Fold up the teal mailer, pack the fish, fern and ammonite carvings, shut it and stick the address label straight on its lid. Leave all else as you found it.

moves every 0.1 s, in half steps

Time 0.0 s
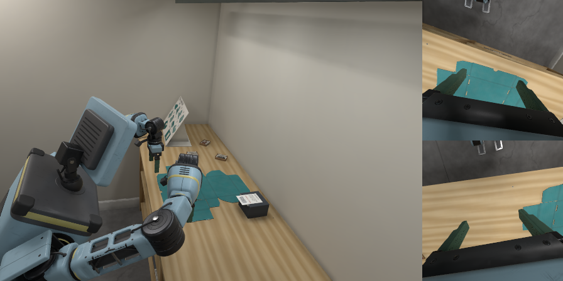C525 R490682474500600500460500592110e480640398 L446682558500600500460500592110e375645581

hold
R500502500
Re500498500 L500502500e500496500
Re501494498 Le499492502
Re501490498 Le499488502
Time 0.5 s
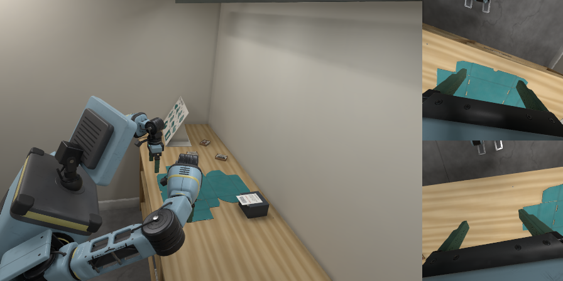C525 R490682474500600500460500592110e481639398 L446683558500600500460500592110e374644581

R500502500e501486498 L500502500e496486502
Re501484498 Le496482502
Re501482498 Le496478502
Re501480498 L500502500e496476502
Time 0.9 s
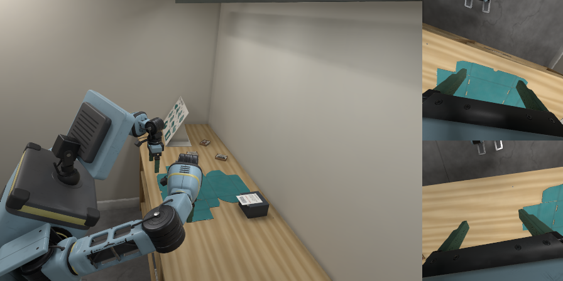C525 R490682474500600500460500592110e481636398 L446683558500600500460500592110e374640581

R500504500e500476497 Le497474500
Re498476499 Le497472500
Re498478499 Le497474500
Re498480499 L500502500e497474500
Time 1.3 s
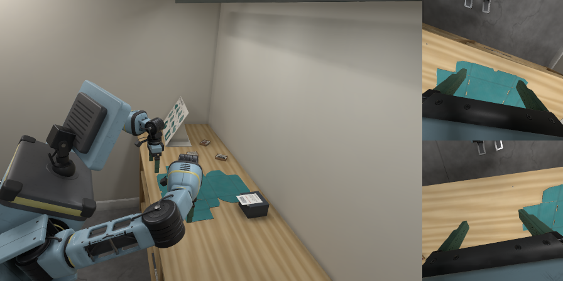C525 R490682474500600500460500592110e481631397 L446683558500600500460500592110e373635581

Re497478500 Le498472499
Re497476500 Le498470499
Re493472502 Le498466496
R500500500e493474502 L500500500e498468496
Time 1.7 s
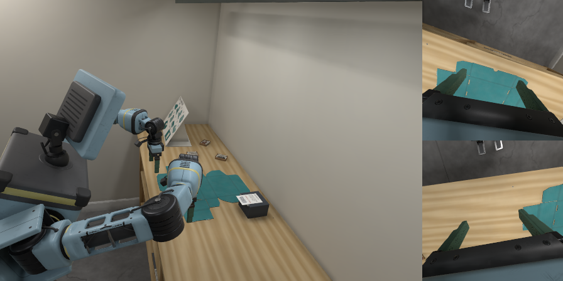C525 R490682474500600500460500592110e480625397 L446683558500600500460500592110e372628580

Re492476503 L500500500e500468494
R500496500e490474502 Le498468493
R500500500e492482503 L500500500e500476494
Re496492502 Le500488497
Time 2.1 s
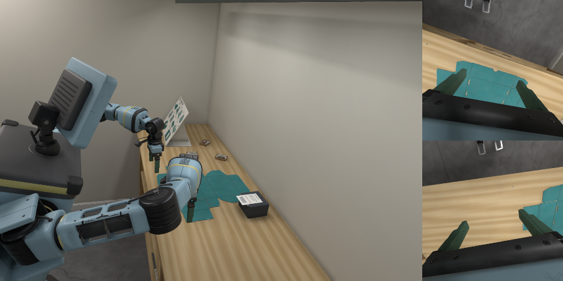C525 R490683474500600499460500592110e478621398 L446683558499600500460500592110e372622579

L500496500
hold
R500494500
hold
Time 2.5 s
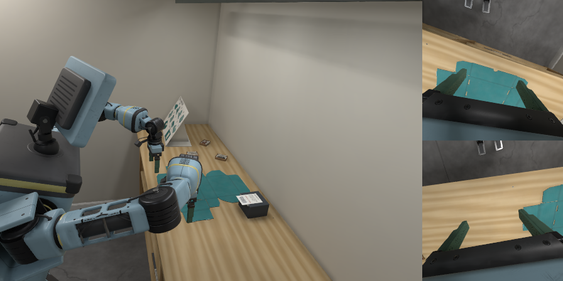C525 R490683474500600500460500592110e478620398 L446683558499600500460500592110e372621579

hold
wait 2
L503500497498498499500
L506502490494496498500
L513504479490492496500
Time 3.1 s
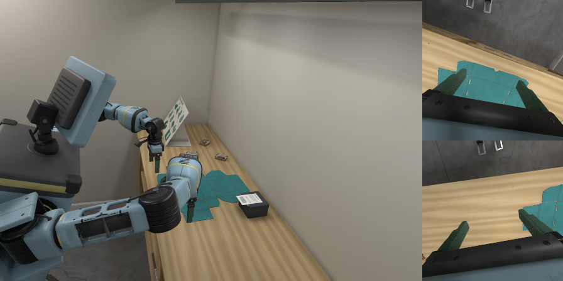C525 R490682474500600500460500592110e478620398 L446683557500600498458502591110e372622579

L518504470487486497500e508498497
L523504462483482495500e512496495
L530506454478478491500e512496495
L532510446474472493500e514504496
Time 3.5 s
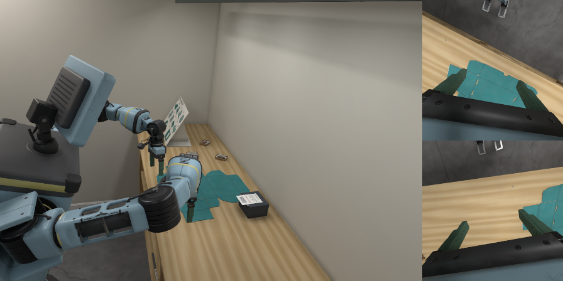C525 R490682474500600500460500592110e478620398 L451684549505599486448514584110e375621578

L539500438468468494500e518504495
L545498430463464494500e521510494
L551496427460458497500e521512494
L558490425456452499500e526508491
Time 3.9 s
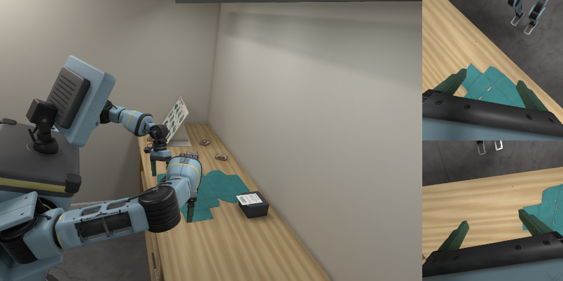C525 R490682474500600500460500592110e477620398 L460684535515592464429535560110e379623577

L562486424452448500500e524508491
L566480425448444505500e524510491
L572472430442440508500e528514490
L577474437438436512500e528518490
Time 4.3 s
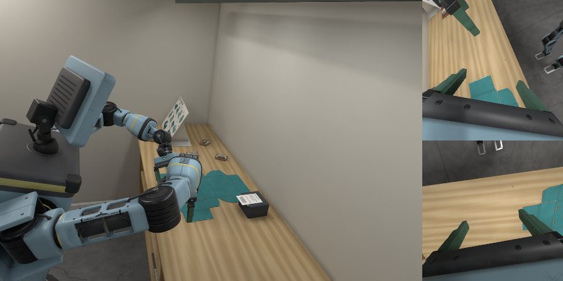C525 R490682474500600500460500592110e478620398 L473681520530578444413546518110e385625575

L583468448436432515500e530514487
L587470459432430523500e532516485
L589472472429428526500e533518484
L591476487425424527500e530518484
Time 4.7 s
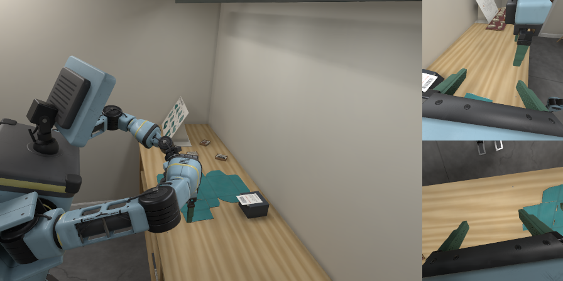C525 R490682474500600500460500592110e478620398 L490675510552553433415526454110e392628571

L590480504424422529500
L588484521420422531500
L586482541411420531500
L579480559407418530500
